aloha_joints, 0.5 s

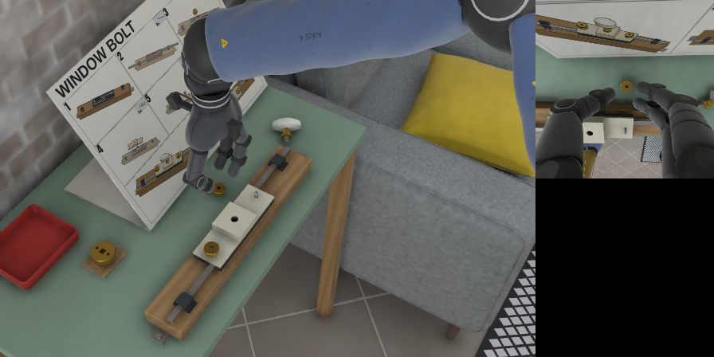R joints -35 138 -14 83 -33 43 -130, 702 -813 58, 1 0 -100, -38 -92 -1, 31, tips 0 -27 176, 15 27 178, -15 26 178. Torso joints 449. Base. Camera 466 -67 992, 12 -62 -77, -98 -19 0
[-0.607, 2.403, -0.239, 1.448, -0.575, 0.750, -2.266, 0.20, 0.000, -0.027, 0.176, 0.015, 0.027, 0.178, -0.015, 0.026, 0.178, 0.449, 0.000, 0.000, 0.000]

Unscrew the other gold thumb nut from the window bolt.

[-0.529, 2.312, -0.056, 1.483, -0.888, 0.677, -1.442, 0.19, 0.000, -0.027, 0.176, 0.015, 0.026, 0.179, -0.015, 0.026, 0.178, 0.449, 0.000, 0.000, 0.000]
